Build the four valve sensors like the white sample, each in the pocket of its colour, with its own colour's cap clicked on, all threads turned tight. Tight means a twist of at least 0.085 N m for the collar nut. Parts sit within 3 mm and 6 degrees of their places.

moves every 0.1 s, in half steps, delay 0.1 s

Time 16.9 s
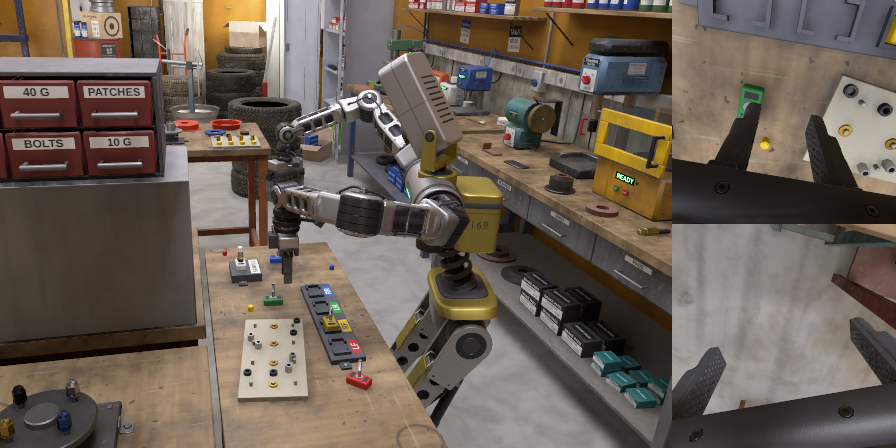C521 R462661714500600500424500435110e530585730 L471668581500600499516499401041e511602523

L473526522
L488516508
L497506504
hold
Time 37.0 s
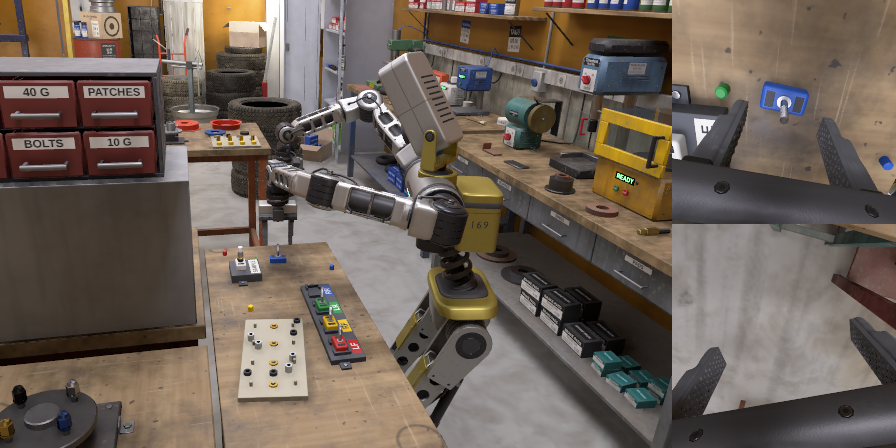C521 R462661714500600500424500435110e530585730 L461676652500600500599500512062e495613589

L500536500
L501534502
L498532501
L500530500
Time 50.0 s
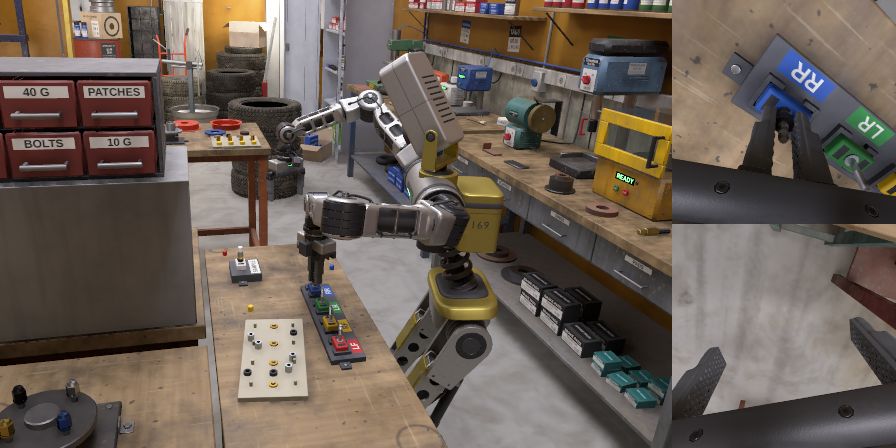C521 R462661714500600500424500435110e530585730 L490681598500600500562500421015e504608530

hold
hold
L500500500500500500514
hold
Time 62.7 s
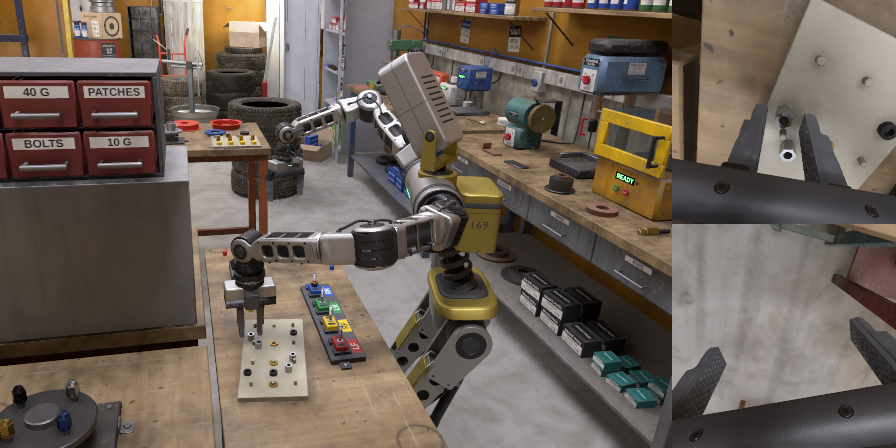C521 R462661714500600500424500435110e530585730 L455684539500600500597500525029e520614510

L500516500
hold
L500502500
L500500500500500500471
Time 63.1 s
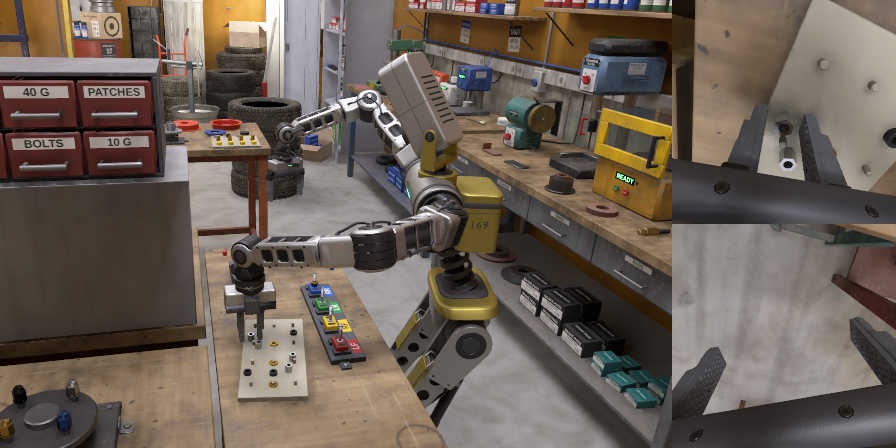C521 R462661714500600500424500435110e530585730 L455687539500600500597500525029e519616510

hold
hold
hold
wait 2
L511492519500490500500
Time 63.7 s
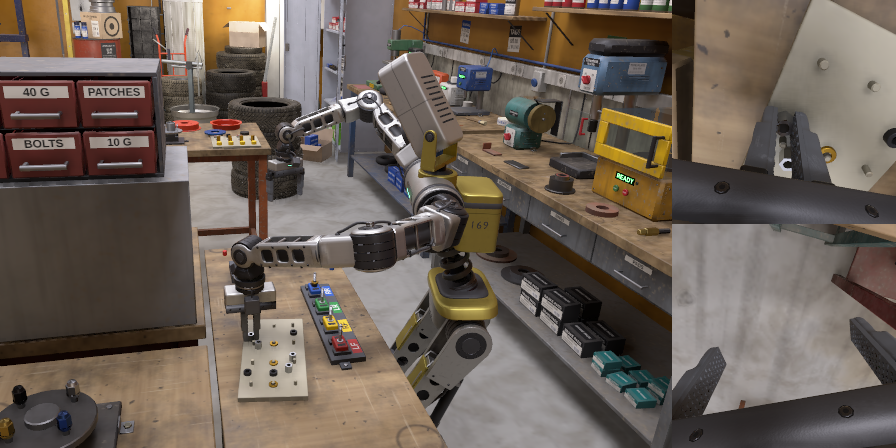C521 R462661714500600500424500435110e530585730 L455687539500600500597500525013e519616510

L523484540500480500500
L533476555500474500500
L539472563499468498500
L541472567499466498500
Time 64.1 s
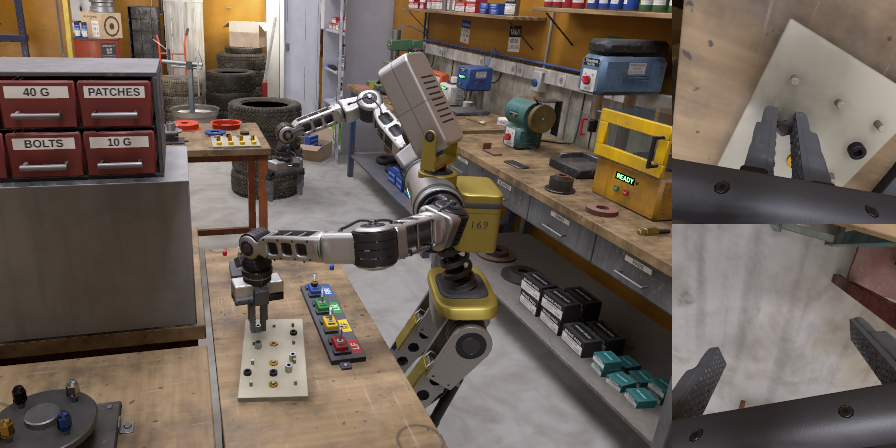C521 R462661714500600500424500435110e530585730 L459684547500600500593500537013e520614510

L540472570500466500500e494478510
L540472570500466500500e491476513
L542472569502466499500e488476517
L542472569502466499500e486480518
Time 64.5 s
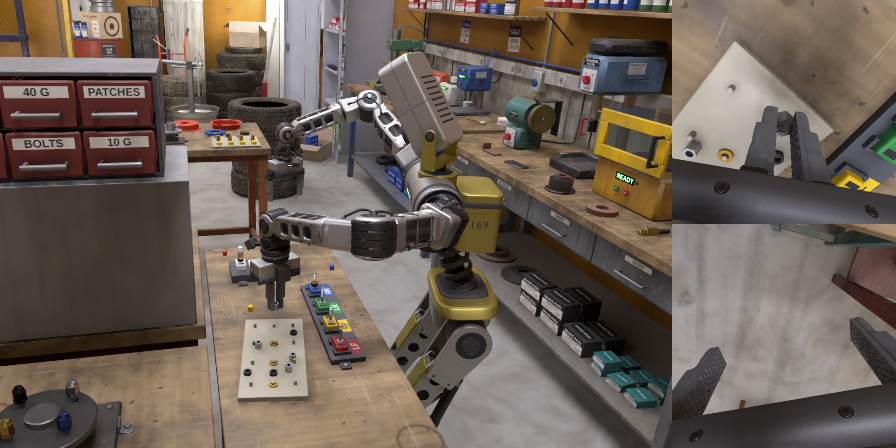C521 R462661714500600500424500435110e530585730 L468677562500600499580501560013e519609512

L539472568500466500500e481480525
L539472568500464500500e480478527
L542472569502464499500e481476529
L542472569502466499500e479474534
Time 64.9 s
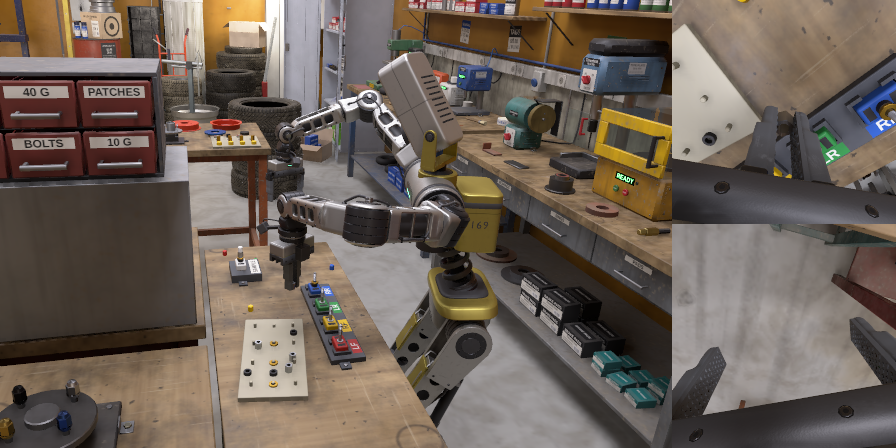C521 R462661714500600500424500435110e530585730 L477671577500600499561501579013e515604517

L541474567501466497500e477472540
L537478564499468498500
L532484558500472500500
L524498542500480500500
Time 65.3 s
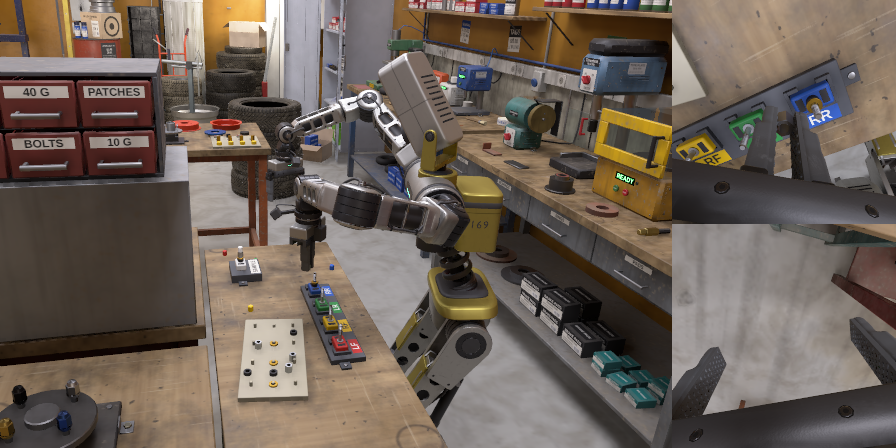C521 R462661714500600500424500435110e529584730 L486665592500600500540500592013e510598525

L516508524502480499500
L507508510502456499500
L502504504500428500500
L498500501500416500500e505482506
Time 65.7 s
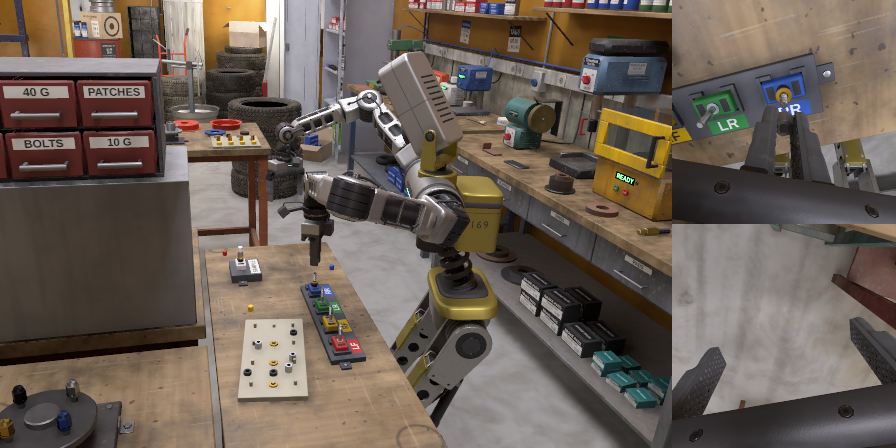C521 R462661714500600500424500435110e529585730 L490666598501600500517500599013e508597530

L500500500500414500500
L500500500500414500500
L500500500500414500500
L500500500499414498500
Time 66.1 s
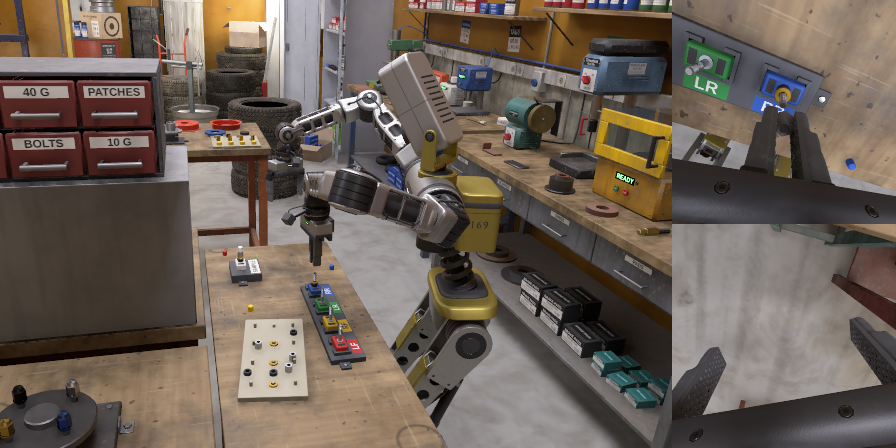C521 R462661714500600500424500435110e530585730 L490666598500600501454499589013e509593531

L500500500499420498500e506480508
L500500500500450500500
L500500500500482500500
hold
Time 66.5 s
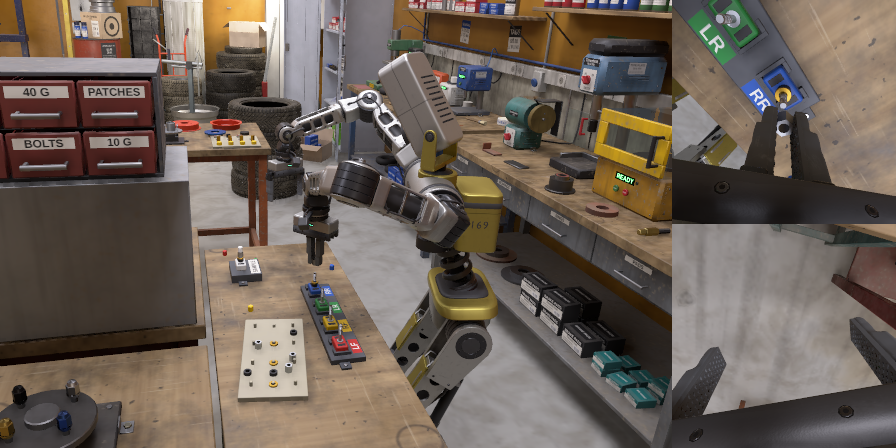C521 R462661715500600500424500435110e530585730 L490666598500600501415500552013e510590532

hold
L499508498
L499516498
L499520498
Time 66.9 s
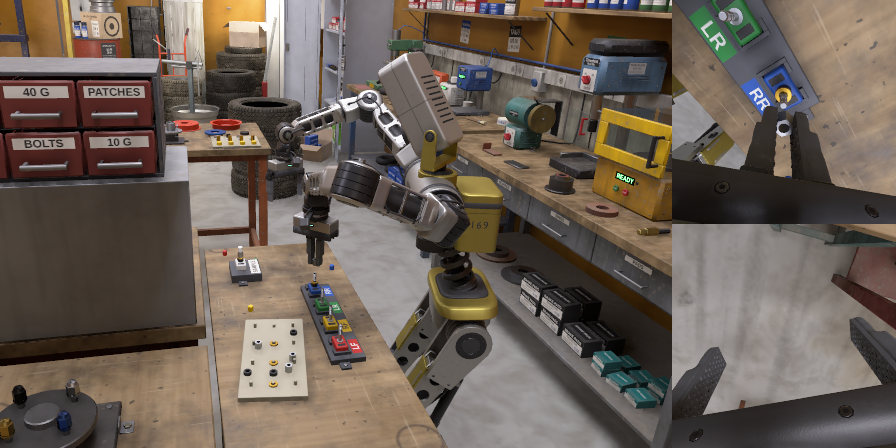C521 R462661714500600500424500435110e530585730 L490667598500600501414500551013e510590532

L499520498
L499518498
L500520500
L500522500
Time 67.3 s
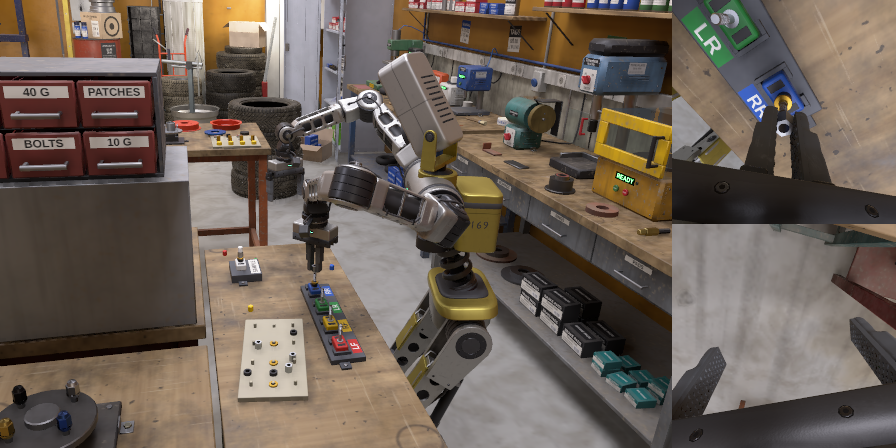C521 R462661714500600500424500435110e530585730 L490671598500600501414500551013e508592532

L502522499
L500522500
L500522500
hold
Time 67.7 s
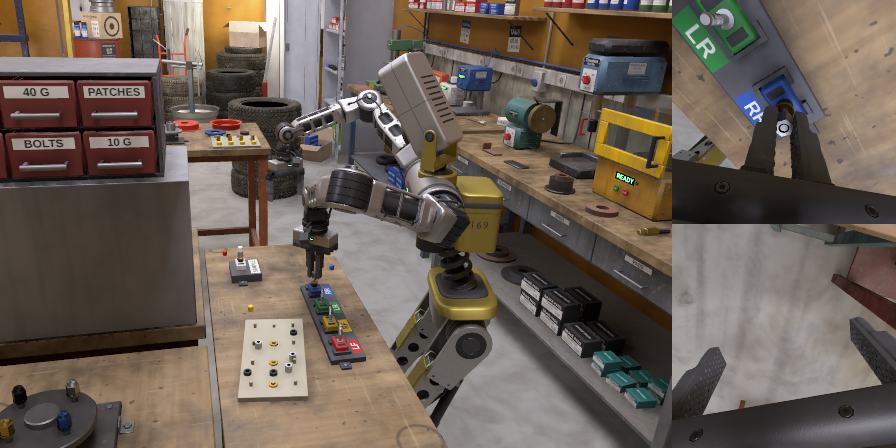C521 R462661714500600500424500435110e530585730 L490676598500600501414500551013e507594533

hold
L500502500
hold
L500502500500506500500
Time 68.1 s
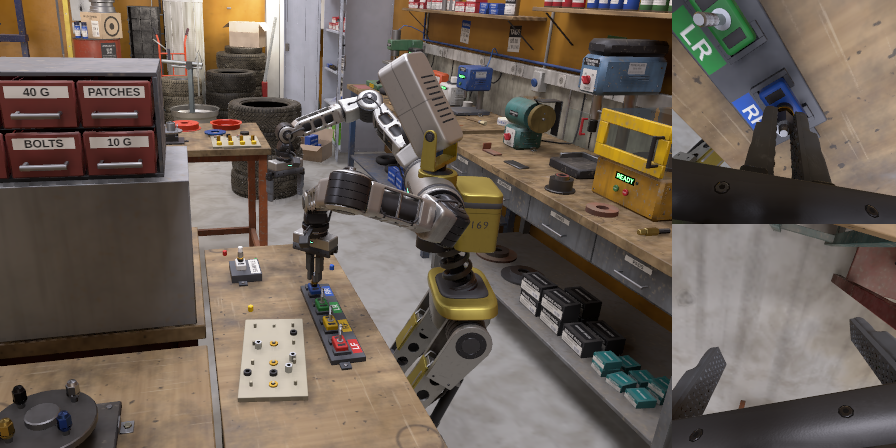C521 R462661714500600500424500435110e530585730 L490678598500600500414500551013e507595533

L500502500500544500500
L500502500500586500500
L500502500500604500500e497512495
L500502500502608499500
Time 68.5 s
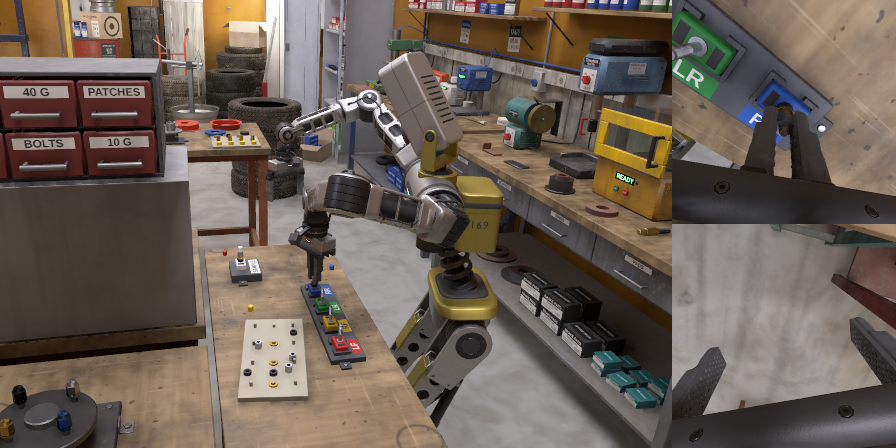C521 R462661714500600500424500435110e530585730 L490678598500600500443500582013e506596533

L500502500500610500500
L499502498500608500500
L499502498502608499500e499510494
L499502498500608500500
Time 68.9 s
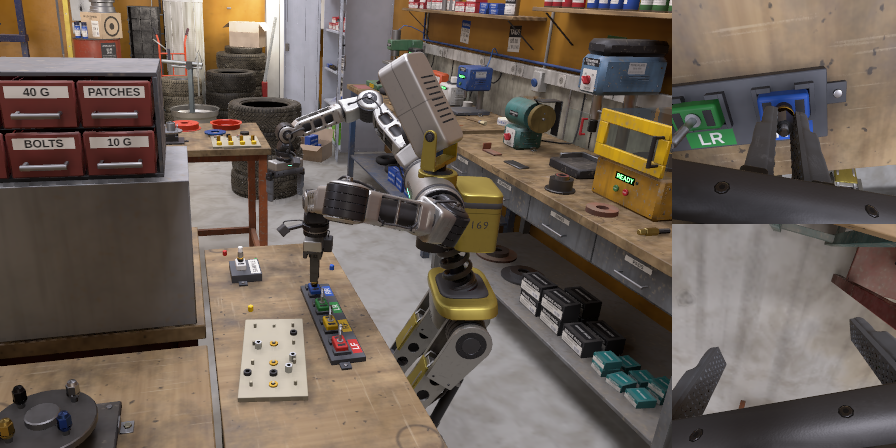C521 R462661715500600500424500435110e530585730 L490678598500600500521500598013e505600532

L501502497500608500500
L502502499500608500500
L501502497500606500500
L499500498500606500500e499506498
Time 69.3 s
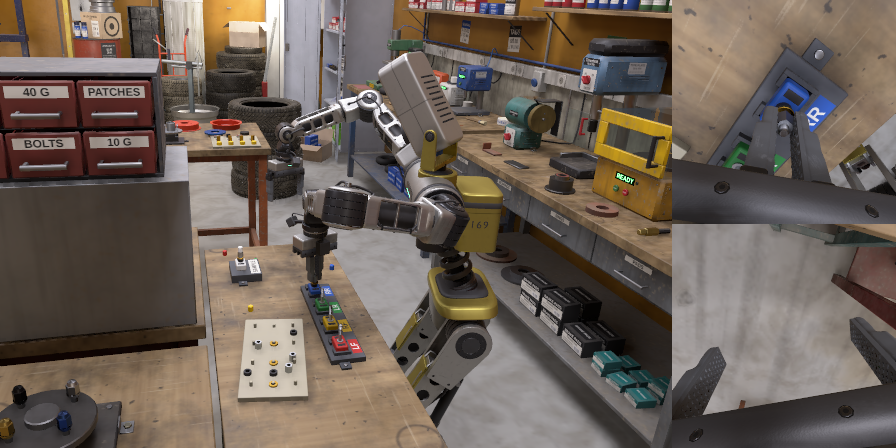C521 R462661714500600500424500435110e530585730 L490678598500600500586500551013e505602531

L499500498500608500500
L499502498500608500500
L499500498498606501500
L499500498498606501500e498506501
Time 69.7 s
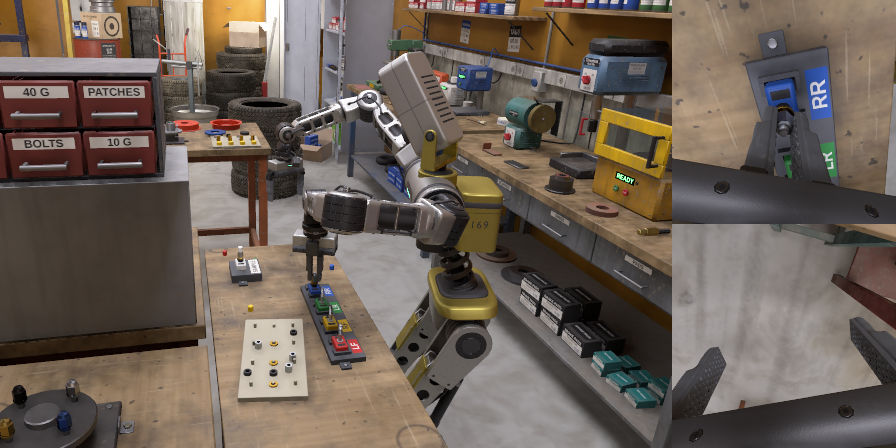C521 R462661715500600500424500435110e530585730 L490678598500600500596500472013e505605530

L499500498500608500500
L499500498500608500500
L499500498501606502500e501504497
L499500498501606502500
